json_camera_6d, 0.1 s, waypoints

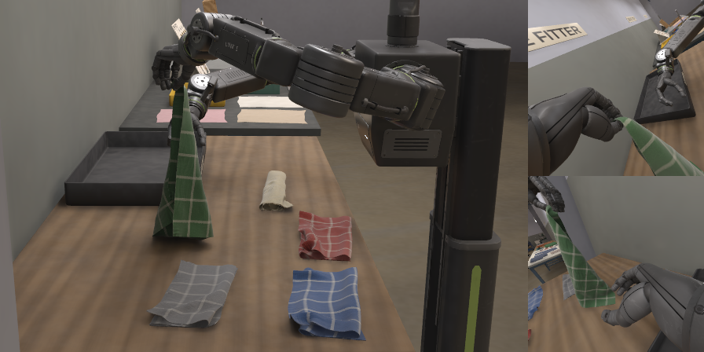R -165 -77 1721, 42 75 -51, -85 13 -51, 34, tips 13 16 104, 17 63 105, 3 63 105, -11 64 103, -23 65 92. L -176 -178 1470, -26 77 58, 54 61 -58, 0, tips 13 -39 101, 18 -47 105, 3 -47 104, -11 -43 102, -24 -45 92. Base. Camera 570, 1 -96 -27
{"right": {"position": [-0.165, -0.077, 1.721], "rotation": [0.318, -0.653, -0.687, -0.849, 0.127, -0.513], "gripper": 0.034, "thumb": [0.013, 0.016, 0.104], "index": [0.017, 0.063, 0.105], "middle": [0.003, 0.063, 0.105], "ring": [-0.011, 0.064, 0.103], "little": [-0.023, 0.065, 0.092]}, "left": {"position": [-0.176, -0.178, 1.470], "rotation": [0.800, -0.159, 0.578, 0.539, 0.614, -0.577], "gripper": 0.000, "thumb": [0.013, -0.039, 0.101], "index": [0.018, -0.047, 0.105], "middle": [0.003, -0.047, 0.104], "ring": [-0.011, -0.043, 0.102], "little": [-0.024, -0.045, 0.092]}, "base": [0.000, 0.000, 0.000]}

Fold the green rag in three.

{"right": {"position": [-0.166, -0.077, 1.721], "rotation": [0.318, -0.653, -0.688, -0.849, 0.127, -0.513], "gripper": 0.035, "thumb": [0.013, 0.017, 0.104], "index": [0.017, 0.061, 0.105], "middle": [0.003, 0.062, 0.105], "ring": [-0.011, 0.063, 0.103], "little": [-0.023, 0.065, 0.092]}, "left": {"position": [-0.176, -0.178, 1.470], "rotation": [0.796, -0.155, 0.585, 0.543, 0.610, -0.577], "gripper": 0.001, "thumb": [0.015, -0.049, 0.096], "index": [0.017, -0.038, 0.101], "middle": [0.004, -0.043, 0.103], "ring": [-0.011, -0.044, 0.102], "little": [-0.024, -0.046, 0.092]}, "base": [0.000, 0.000, 0.000]}
